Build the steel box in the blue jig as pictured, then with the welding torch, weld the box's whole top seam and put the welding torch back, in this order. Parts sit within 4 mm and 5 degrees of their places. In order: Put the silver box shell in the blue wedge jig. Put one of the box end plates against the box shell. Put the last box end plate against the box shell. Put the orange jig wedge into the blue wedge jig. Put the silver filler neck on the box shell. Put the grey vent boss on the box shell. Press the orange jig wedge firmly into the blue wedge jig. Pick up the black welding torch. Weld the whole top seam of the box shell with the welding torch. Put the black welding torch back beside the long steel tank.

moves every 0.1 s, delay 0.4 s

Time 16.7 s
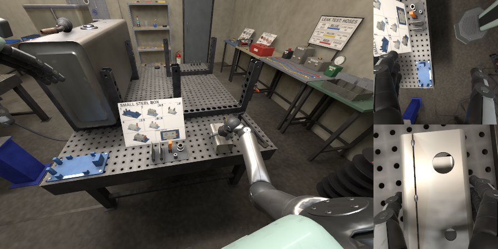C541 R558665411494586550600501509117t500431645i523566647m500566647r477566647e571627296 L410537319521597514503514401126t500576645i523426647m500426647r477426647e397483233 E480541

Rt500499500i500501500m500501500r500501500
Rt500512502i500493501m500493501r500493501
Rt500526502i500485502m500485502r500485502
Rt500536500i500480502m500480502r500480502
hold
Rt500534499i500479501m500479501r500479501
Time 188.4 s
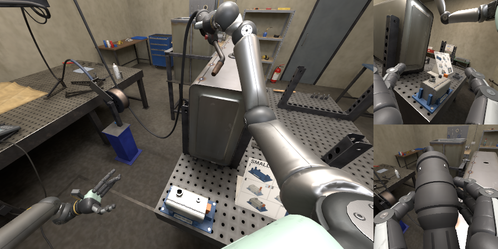C542 R525517444486521597599500514066t500458644i523539647m500541647r477534647e563571335 L423651310592473528525485404110t500564645i523398629m500437647r477398629e379603239 E480541

R534529513489508500500
R528523509491506500500
R520516505494504500500
R510503500498503500500
R503496495500502500500
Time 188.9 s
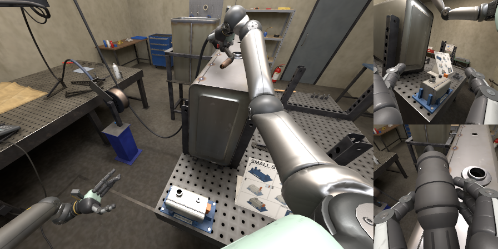C542 R545535457499545589600501500066t500458644i523539647m500541647r477534647e565563336 L423651310592473528525485404110t500564645i523398629m500437647r477398629e379603238 E480541

hold
hold
hold
hold
hold
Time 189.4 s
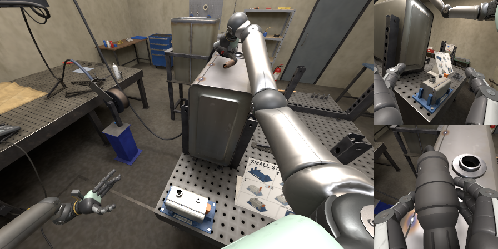C542 R552544461504554584600500495066t500458644i523539647m500541647r477534647e566558336 L423651310592473528525485404110t500564645i523398629m500437647r477398629e379603238 E480541

R498493493 L499498497
R497492492
hold
hold
L500499497
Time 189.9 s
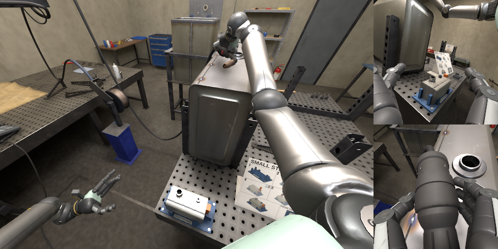C542 R552544461504554584600500495066t500458644i523539647m500541647r477534647e566558336 L423651310592473528525485404110t500564645i523398629m500437647r477398629e379603239 E480541

hold
hold
hold
R499502493500501501500
R499511492498501501500
